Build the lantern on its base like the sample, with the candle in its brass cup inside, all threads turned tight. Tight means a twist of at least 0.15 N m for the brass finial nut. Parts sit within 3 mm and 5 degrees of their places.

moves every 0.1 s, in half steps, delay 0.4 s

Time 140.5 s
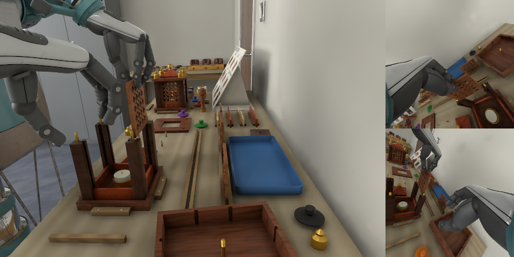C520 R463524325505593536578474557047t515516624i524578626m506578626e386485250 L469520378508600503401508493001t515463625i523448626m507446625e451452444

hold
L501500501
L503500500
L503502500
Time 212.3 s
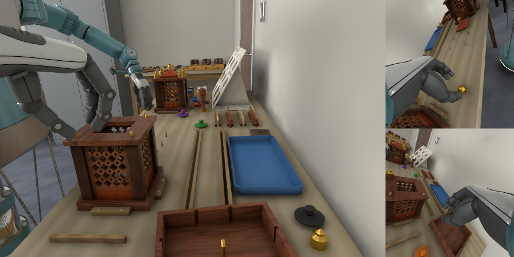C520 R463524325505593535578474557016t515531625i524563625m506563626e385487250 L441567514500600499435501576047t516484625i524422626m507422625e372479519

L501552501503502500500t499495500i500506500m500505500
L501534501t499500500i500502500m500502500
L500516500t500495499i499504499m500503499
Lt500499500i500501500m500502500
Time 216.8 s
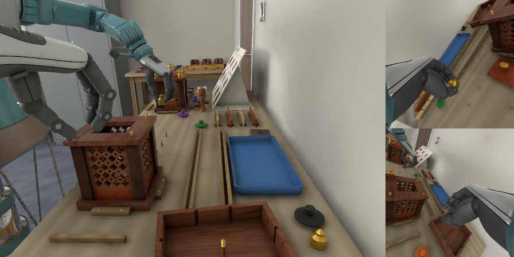C520 R463524325505593535578474557016t515531625i524563625m506563626e385487250 L471545446500600500408500540017t515469624i524436625m507438625e404479514

L493466387500480500500e599500398
L487466387500480500500e590494389
L487468390500480500500e578494382
L486480405500484500500e558498393
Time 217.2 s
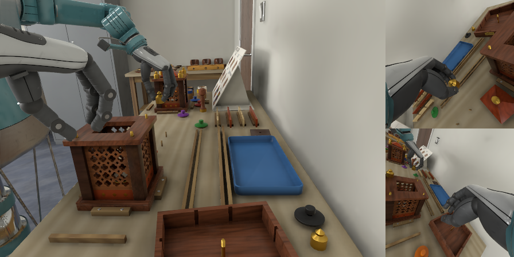C520 R463524325505593535578474557016t515531625i524563625m506563626e385487250 L473538423501600500403501526017t515469624i524436625m507438625e426481502

L485494425500488500500e539502414
L492514457
L496528484
L499528499t502484495i498510497m499506498
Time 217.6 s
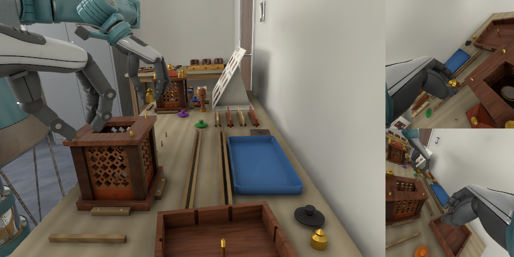C520 R463524325505593535578474557016t515531625i524563625m506563626e385487250 L470531400500600500401500512017t515469624i524436625m507438625e445481479

L500516500
hold
hold
hold
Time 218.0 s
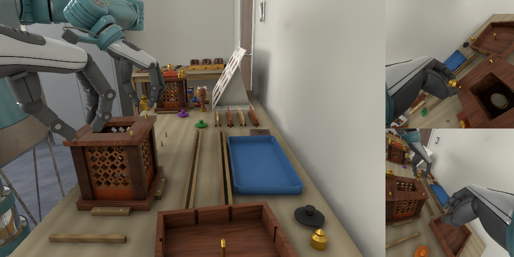C520 R463525325505593535578474557016t515531625i524563625m506563626e385487250 L469535392500600500400500508017t515469624i524436625m507438625e450483467

L499500501500498500500
L500502500
L501504499503498500500
L503506500
L501506499
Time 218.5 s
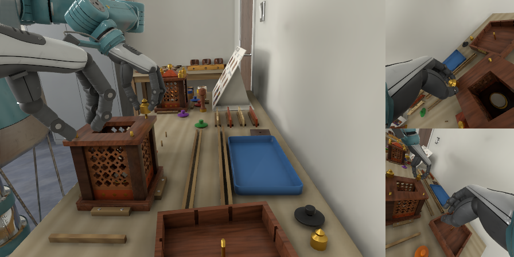C520 R463524325505593535578474557016t515531625i524563625m506563626e385487250 L469536392500600500400500508017t515469624i524436625m506438625e449484467

L500508500
L500508500
L500508500
L500506500
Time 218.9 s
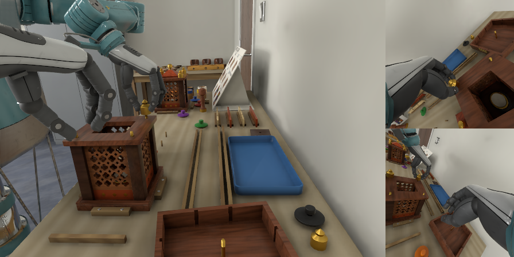C520 R463524325505593535578474557016t515531625i524563625m506563626e385487250 L469536392500600501400500507017t515469624i524436625m506438625e450484466

hold
hold
L501502499500506500500
L501500499499514501500t502483494i498511496
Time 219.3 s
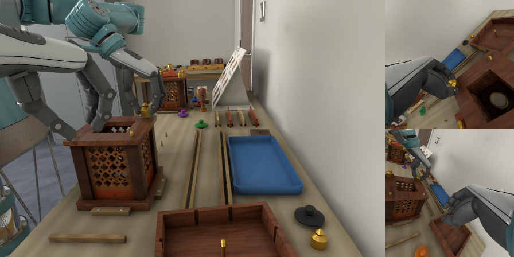C520 R463524325505593535578474557016t515531625i524563625m506563626e385487250 L469538392500600501400500507017t515469624i524436625m506438625e450485466

L501502499499532501500
L501504499499552501500
L501504499499578501500e477478562
L500504500499600501500
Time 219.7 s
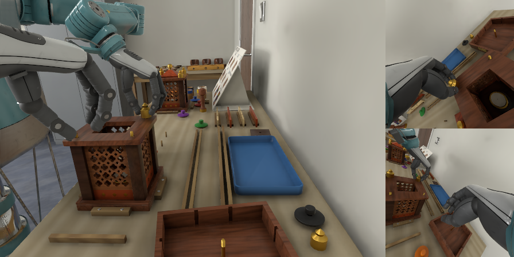C520 R463524325505593535578474557016t515531625i524563625m506563626e385487250 L469538392501600501400501508017t515469624i524436625m506438625e449485467

L500504500499604501500e475464552
L499504499499598501500e490436524
L499502499499588501500e501422499
L500502500499576501500
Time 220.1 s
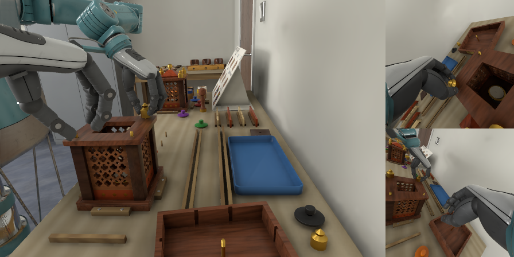C520 R463524325505593535578474557016t515531625i524563625m506563626e385487250 L469538392500600501409500542017t515470624i523437625m506439624e446483475

L500502500499570501500e506484489
L500502500500570500500
L500502500500578500500
L499502499499588501500
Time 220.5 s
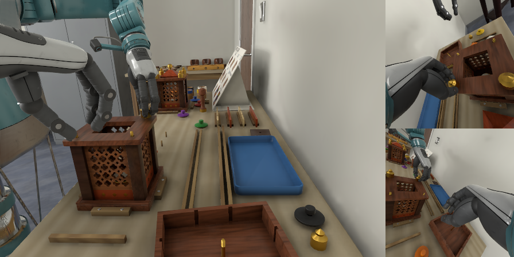C520 R463525325505593535578474557016t515531625i524563625m506563626e385487250 L469539392500600501458500591017t515469624i523437625m506438624e444471482

L500502500499598501500e526538441
L500500500500608500500
L499500499501612499500
L499500499500614500500e527508393
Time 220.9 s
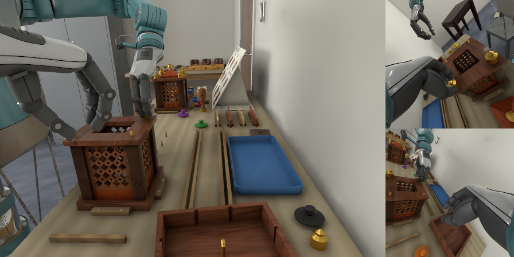C520 R463524325505593535578474557016t515531625i524563625m506563626e385487250 L470539392500600500508500600017t515469624i523437625m506438624e445473478

L500500500499614499500
L500500500500614497500
L500500500501602499500e505492405
L500500500501586499500
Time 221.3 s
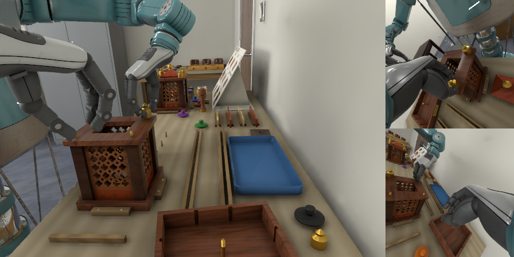C520 R463525325505593535578474557016t515531625i524563625m506563626e385487250 L470539392500600500573500569017t515469624i524436625m506438625e451480463

L500500500501556499500
hold
hold
R500514492497494500500 L501498501t501484495i499510497m501505499
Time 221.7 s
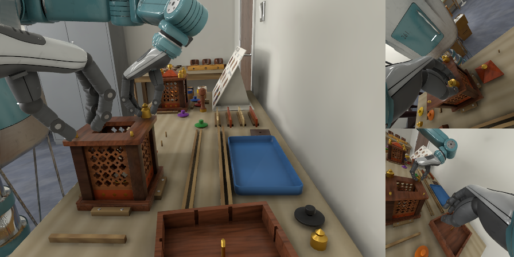C520 R463524325505593535578474557016t515531625i524563625m506563626e385487250 L470539391500600499600500497017t515469624i524436625m506438625e454480442

R500530477493488501500t500494500i499505500m500506500 L501498501500500500500t500493498i499504499m500502499
R502554462487480501500t500489500i499511500m500511500 Lt500501500i500499500m499500500
R502572451482472501500t500485500i500514500m500514500 Lm499499500
R502584442477466500500i500511500 L501498501t500502500i500499500m500498500
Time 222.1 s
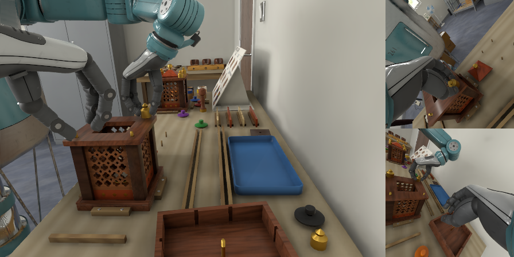C520 R463524325505593535578474557016t515531625i524563625m506563626e385487250 L470539391500600500596500473017t516469624i524436625m506438625e454479437

R501586438476466498500 L500492500t501502500i500498500m500498500
R501586438477466497500 L499478501t501503500i500497500m500497500
R499586439479466496500 L499462501
R499582442479466496500 L500446503500492500500t500502500i500499500m501497500
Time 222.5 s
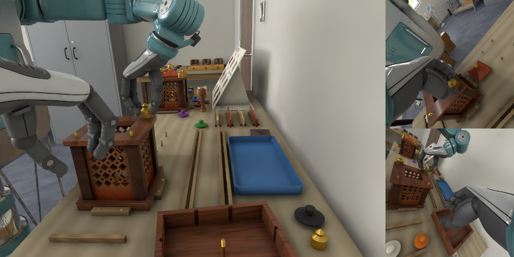C520 R463535318500596528570480569035t515522625i524572625m506572626e386489251 L470539391500600500596500473020t515471624i524435625m505437625e454479437

R501576446480470494500 L501440507501482501500e500464520
R500558458483476494500 L501456518504464504500t499501500
R499538473490484496500 L501476527506448506500
R500520486494492497500 L501492533507436507500i500499500m500499500
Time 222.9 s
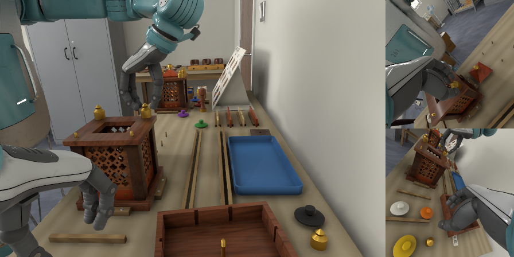C520 R463553304497599512551491586047t515516625i524578625m506577626e389495253 L470534392500600500596500473025t516473624i524432625m505434625e454477438

R501508493 L504498535506432509500t500501501
R500502497 L504500535504432510500e489504578
L502500537504432510500e486500578
L502500537504432510500e481502580
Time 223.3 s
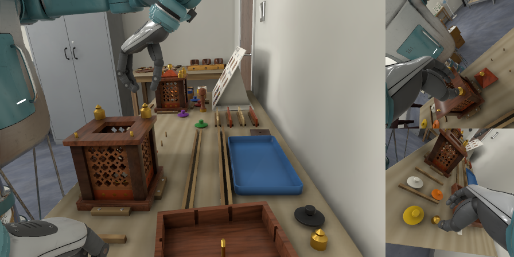C520 R463565295499600501534499594047t515516625i524578625m506577626e391500255 L470525395498600502600502496027t515474624i524432625m506432625e454472445

L501502535501432510500e475504583
L501502535500432511500e465504590
L502500537498432510500e461506589
L504500538498432510500e452504589
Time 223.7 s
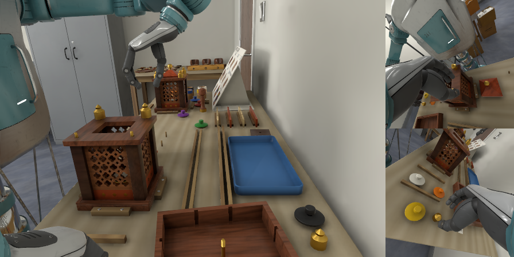C520 R463566294500600500533500594047t515516625i524578625m506577626e391500255 L470525402490599503589507544029t515475625i524431625m506431625e452473460

L501500538496432510500e447500586
L501500538494432508500
L501500538494432508500
L501500538494432508500
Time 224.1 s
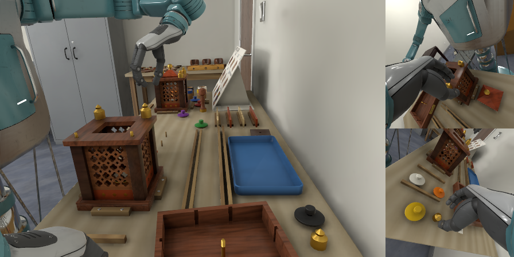C520 R463567294500600500533500594047t515516625i524578625m506577626e391500255 L470525410483599497557512581029t515475625i524431625m506431625e446474478

L498500538493432507500
L498500538491432506500e419494563
L498500538490432504500e417490556
L500500537491434503500
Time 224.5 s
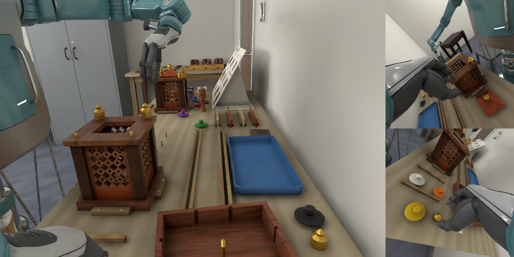C520 R463566294500600500534500594047t515516625i524578625m506577626e391500255 L470525417482597485511518598029t515475625i524431625m506431625e434474495

L500502534491438503500
L500500525493452501500
R500500500 L497500517496468501500
L497500508499482501500
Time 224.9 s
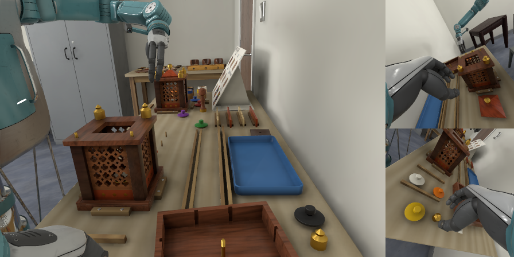C520 R463566294500600500534500594047t515516625i524578625m506577626e391500255 L470525424488595471463523590029t515475625i524431625m506431625e417473508

L500500503499492501500
hold
hold
L500500500500500500500
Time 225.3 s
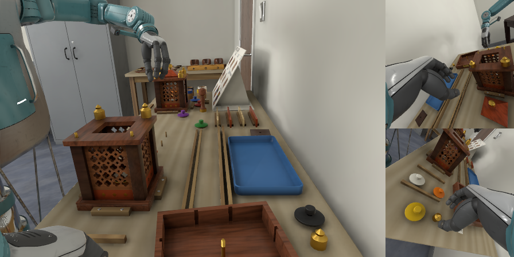C520 R463566294500600500534500594047t515516625i524578625m506577626e391500255 L470525430499593464434526570029t515475625i524431625m506431625e406473514

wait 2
R500522500500498500500t500507500i500495500m500494500
R500544500
R500556500499498499500t500507500i500495500m500494500
R501554499t500505500i500495500m500496500
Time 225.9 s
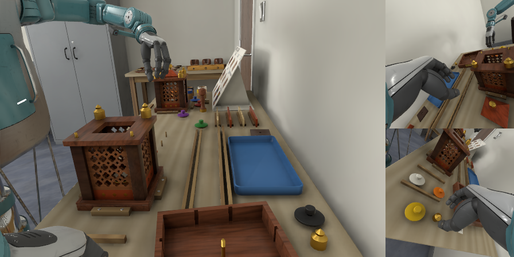C520 R463566294500600500534500594047t515516625i524578625m506577626e391500255 L470525430500593464431526568029t515475625i524431625m506431625e405474514

R500538500t500503499i500498500m500497499
R500516500t500507498i500496499m500495498
R500504500t500501500i500499500m500498500
Rt500504500i500498500m500498500
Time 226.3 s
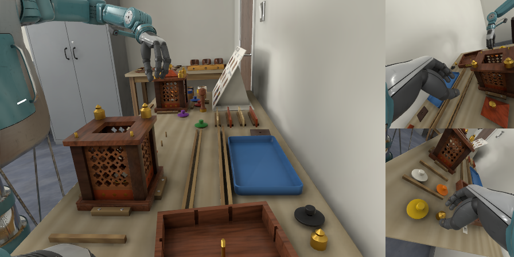C520 R463574294500600500533500595035t515522625i524573625m506572626e392503257 L471525430500593464431526568029t515475625i524431625m506431625e405474514

Rt500506499i500497499m500497499
Rt500498500i500499500m500501500
hold
Rt500494501m500503501
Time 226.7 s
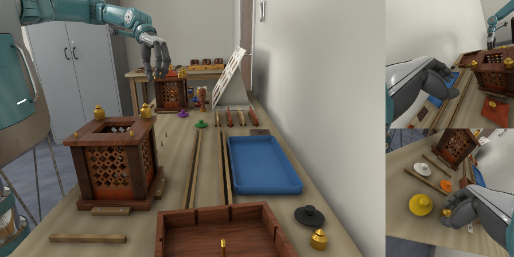C520 R463579294501600500532500595026t515528623i524569625m506567625e393506258 L470525430500593464431526568029t515475625i524431625m506431625e405474514

Rt500502501i500496501m500496501
R500502500i500496500m500495500
Rt500505500i500495500m500494500
Rt500506500i500494500m500494500
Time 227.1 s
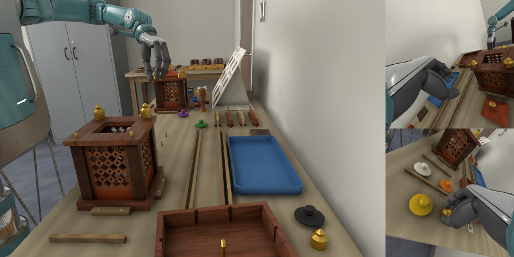C520 R463579294501600499532500595025t515527624i524568625m506568625e393506259 L470525430500593464431526568029t515475625i524431625m506431625e405474514

Rt500504499i500498499m500498499
Rt501511497i499496499m500496498
Rt501518494i499494497m499493496
Rt501518494i499492497m499492496
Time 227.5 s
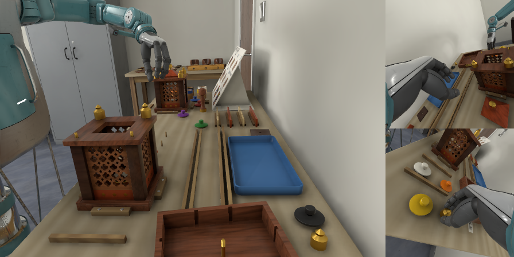C520 R463579294501600499532500595021t515528625i524565625m506564626e393506259 L470525430500593464431526568029t515475625i524431625m506431625e405474514

R500488500t501518494i499490497m499490496e501488496
R500468500e499478490
R500450500
R500446500
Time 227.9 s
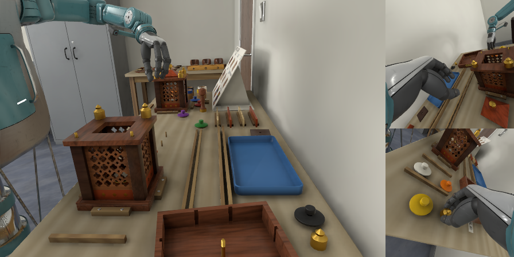C520 R463579294501600499532500595018t516531624i524563625m506563625e393506259 L470525430500593464431526568029t515475625i524431625m506431625e405474514

R501454501
R500472500
R500490500
hold
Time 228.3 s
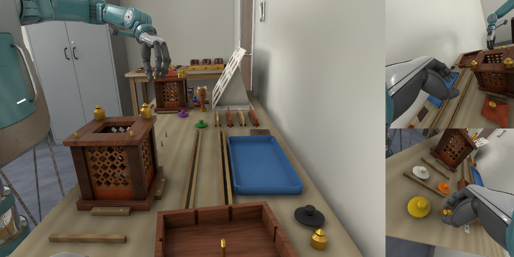C520 R463573294501600499532500595016t516531624i525563625m506563625e392502257 L470525430500593464431526568029t515475625i524431625m506431625e405473514

hold
hold
R494490514500488500500
R490482532500474500500
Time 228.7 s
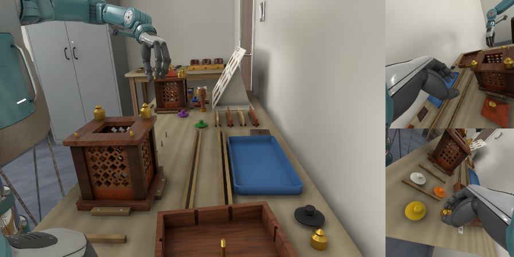C520 R463567294501600499532500595016t516531624i525563625m506562625e391500256 L470525430500593464431526568029t515475625i524431625m506431625e405473514

R482470556501454501500
R475462575501438501500
R472456583500430500500
R472454586500428500500
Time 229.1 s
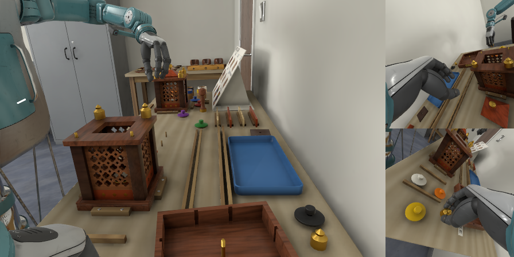C520 R462566296501600500527500596016t516531624i525563625m506562625e392500256 L470525430500593464431526568029t515475625i524431625m506431625e405473514

R472454586501428501500e566506536
R472454586501428501500e570502543
R472454586500428500500
R471454587500428500500
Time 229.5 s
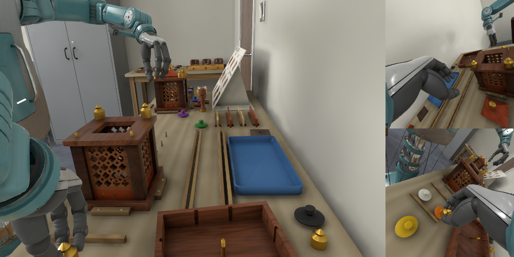C520 R457558311501600500484500599016t516531624i525563625m506562625e399502259 L470525430500593464431526568029t515475625i524431625m506431625e405473514

R471454587499428501500
R472454586500428503500
R474454587501428501500e577470579
R471454587501430501500e577442579
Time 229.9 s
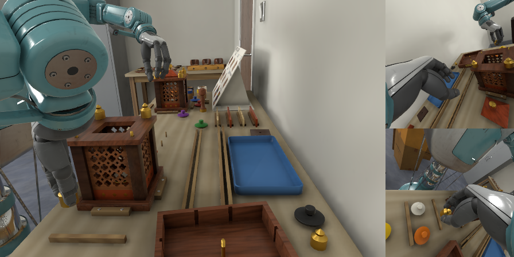C520 R451548329501600500436500577016t516531624i525563625m506562625e413503268 L471525430500593464431526568029t515475625i524431625m506431625e405473514

R471454587500430500500e574428587
R471456585500430500500e564426597
R477468573500440500500e548430592
R482484556501454501500e530442574
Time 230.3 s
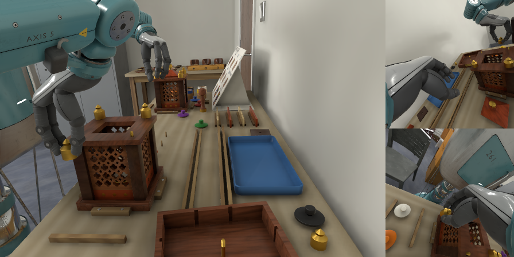C520 R446539347500600501406500535016t516531624i525563625m506562625e428501283 L471525430500593464431526568029t515475625i524431625m506431625e405473514

R490510530501474501500e516464545
R496528510
R500526500
R500514500500500500500
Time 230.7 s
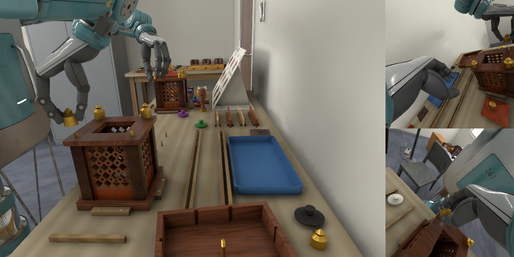C520 R440531364500600500401500489016t516531624i525563625m506562625e442486302 L471525430500593464431526568029t515475625i524431625m506431625e405473514

hold
hold
Ri497490497m501492497
hold
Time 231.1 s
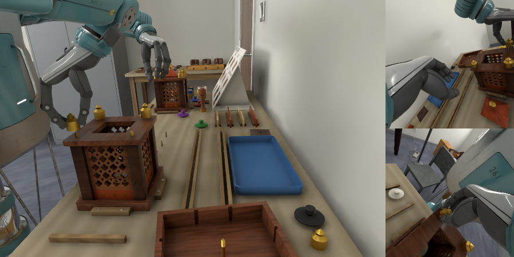C520 R439535366499600500402499481016t516531624i525563625m506562625e444482308 L471525430500593464431526568029t515475625i524431625m506431625e405474514

hold
R503500500
R504500499501500499500
R503502500
R501506499
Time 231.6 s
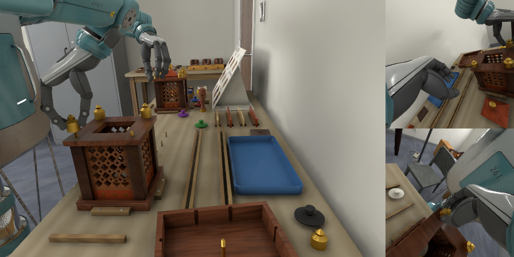C520 R439536366499600500402499481017t516531624i524563625m507563625e444483308 L471525430500593464431526568029t515475625i524431625m506431625e405473514

R500508500
R500508500
R500508500
R500508500
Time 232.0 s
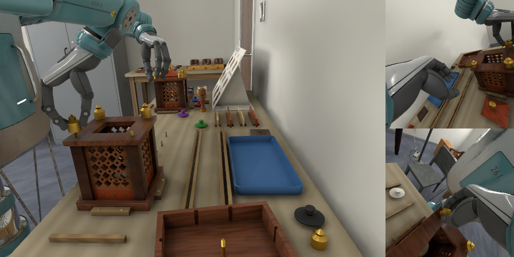C520 R440536366500600500402500481017t516531624i524563625m507563625e444483308 L470525430500593464431526568029t515475625i524431625m506431625e405474514

R500506500
hold
hold
R500500500501506499500
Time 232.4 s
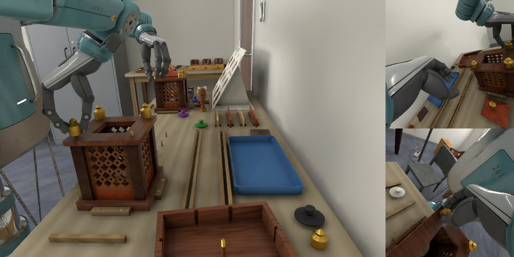C520 R440538366500600500402500481017t516531624i524563625m507563625e443484308 L470525430500593464431526568029t515475625i524431625m506431625e405474514

R500498500501516499500t501519494
R503500500500532500500
R503502500499546501500e492500469
R503502500497548500500m499491496
R503500500499540499500
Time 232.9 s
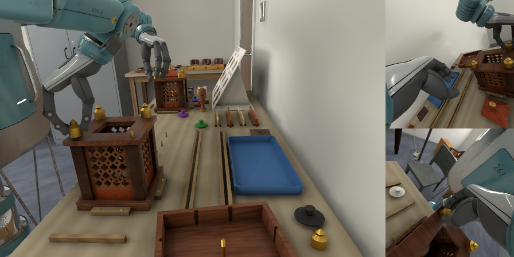C520 R440538366500600501402500483017t515531624i524563625m507563625e443484308 L470525430500593464431526568029t515475625i524431625m506431625e405473514

R501500501500536500500
R501502501500534500500
R501500501500534500500
R501500501501540499500
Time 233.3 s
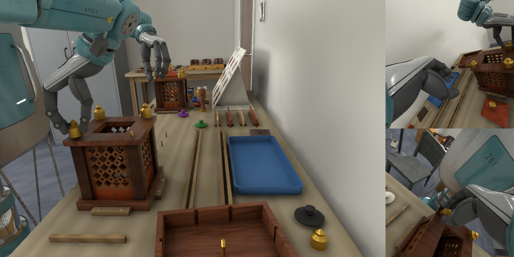C520 R440538366500600500401500510017t515531624i524563625m507563625e442485302 L470525430500593464431526568029t515475625i524431625m506431625e405473514

R503502500501562499500e477496445
R503502500500582500500
R501500501500574500500
R501500501500552500500
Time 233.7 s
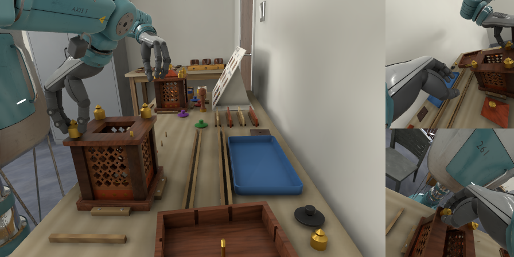C520 R440538366500600499406500534017t515531624i523563625m506563625e440485296 L470525430500593464431526568029t515475625i524431625m506431625e405473514

R501500501501538499500
R501500501501534499500
R503500500500534500500e485488476
R503500500500538500500
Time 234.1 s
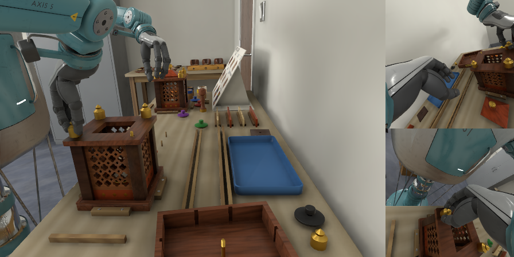C520 R440538366500600500433500574017t515531624i523563625m506563625e434485285 L470525430500593464431526568029t515475625i524431625m506431625e405474514

R503502500499558499500
R503502500499580499500
R501500501500590500500e471500464
R501502501501590499500e471540476
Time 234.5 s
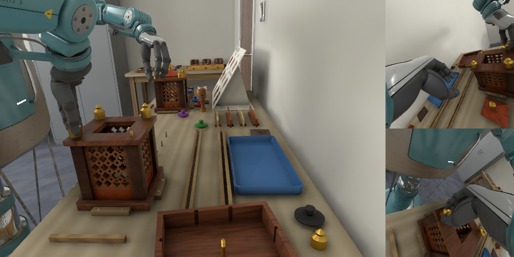C520 R440538366500600500454500589017t515531624i523563625m506563625e431484279 L470525430500593464431526568029t515475625i524431625m506431625e405474514

R501500501501584499500
R503500500500578500500e491546503
R503500500500558500500
R503500500501530499500
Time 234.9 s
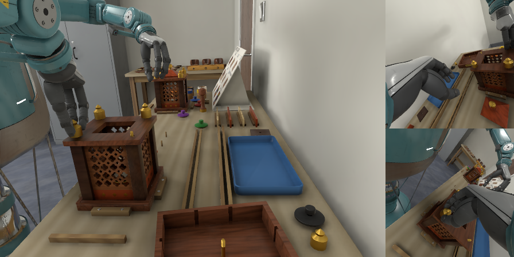C520 R439538366500600499503501600017t515531624i523563625m506562625e426482273 L470525430500593463431526568029t515475625i524431625m506431625e405473514

hold
R503500500500500500500
hold
Rt501519494m500492498
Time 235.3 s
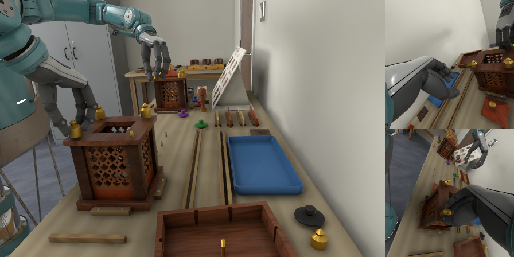C520 R439538366500600500553500585017t515531624i523563625m506562625e423491272 L470525430500593464431526568029t515475625i524431625m506431625e405473514

Rt500514495i499492497m500494498
Rt500505499i500497499m500498499
Rt500499500i500501500m500500499
R503498500t500499500i500502500m500502500
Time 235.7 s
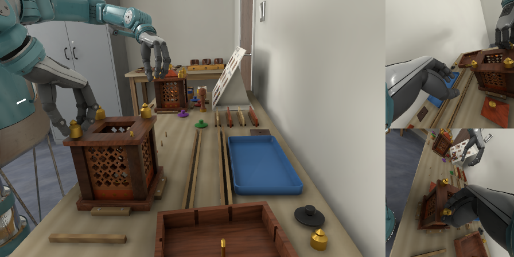C520 R439538366500600500556500583017t515530624i524562625m506562625e423492272 L470525430500593464431526568029t515475625i524431625m506431625e405473514

Rt500499500i499502500m500502500
R500498500t500499500i499502500m500503500
R500494500t500495500i500505500m500506500
R500478500t500489499i500511500m500511500
R501462499t500488499i501512500m500511500
R509454497499502501500t500492500m500508500
R521458493500506500500
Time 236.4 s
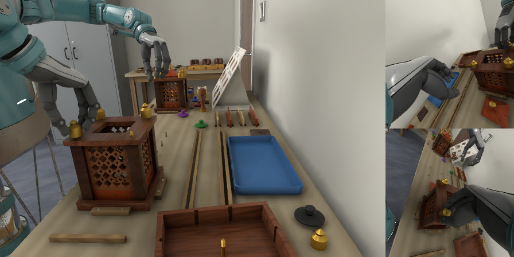C520 R440538366500600500556500583022t515527625i523565625m506565625e423491272 L470525430500593464431526568029t515475625i524431625m506431625e405473514

R553482485500514500500i500501500
R582508473500524500500
R599524467500528500500e496502496
R605530467500530500500
